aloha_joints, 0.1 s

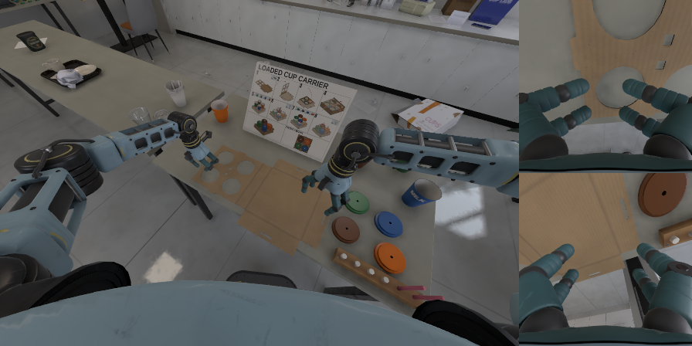R joints 92 52 -103 122 -90 77 26, 374 -148 153, -8 7 -99, -73 -69 1, 74, tips 19 -45 131, 19 45 131, -19 45 131, -19 -45 131. L joints 67 43 -87 68 -94 71 -90, 535 274 26, -5 -11 -99, -41 -91 12, 32, tips 19 25 109, 19 -24 109, -19 -24 109, -19 24 109. Torso joints 737. Base. Head 6 56. Camera 125 7 631, 55 6 -83, 10 -100 0
[1.170, 0.744, -1.525, 1.180, -1.636, 1.245, -1.572, 0.29, 0.019, 0.025, 0.109, 0.019, -0.024, 0.109, -0.019, -0.024, 0.109, -0.019, 0.024, 0.109, 1.606, 0.910, -1.804, 2.130, -1.564, 1.341, 0.450, 0.66, 0.019, -0.045, 0.131, 0.019, 0.045, 0.131, -0.019, 0.045, 0.131, -0.019, -0.045, 0.131, 0.737, 0.000, 0.000, 0.000, 0.100, 0.980]

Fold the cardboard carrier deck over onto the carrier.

[1.172, 0.745, -1.524, 1.183, -1.636, 1.247, -1.571, 0.29, 0.019, 0.024, 0.109, 0.019, -0.024, 0.109, -0.019, -0.024, 0.109, -0.019, 0.024, 0.109, 1.602, 0.866, -1.813, 2.105, -1.544, 1.343, 0.256, 0.66, 0.019, -0.045, 0.131, 0.019, 0.045, 0.131, -0.019, 0.045, 0.131, -0.019, -0.045, 0.131, 0.736, 0.000, 0.000, 0.000, 0.100, 0.980]
